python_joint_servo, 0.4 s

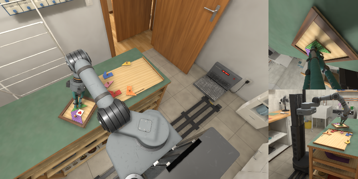R joints -41 39 70 75 17 69 -71, 538 268 49, -29 49 -82, 39 -72 -57, 17. Torso joints 859. Base. Camera -3 129 839, 45 -30 -84, -56 -83 0
arm.servo_j([-0.715, 0.673, 1.222, 1.305, 0.299, 1.209, -1.237])
arm.gripper.move(0.017)
torso.move(0.859)
base.move(0.000, 0.000, 0.000)

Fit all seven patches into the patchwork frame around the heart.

arm.servo_j([-0.715, 0.674, 1.224, 1.305, 0.301, 1.207, -1.239])
arm.gripper.move(0.031)
